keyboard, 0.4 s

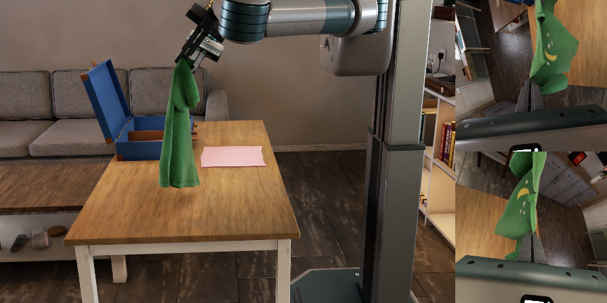R -152 302 1719, -47 68 -57, -87 -47 15, 3. L -145 210 1493, -63 77 8, 77 63 2, 3. Base. Camera 701, -1 32 95, 100 2 0

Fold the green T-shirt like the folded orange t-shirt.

R> a15 r27 w2 i12 e3 j5 x3 L> a15 f11 s7 j1 x3
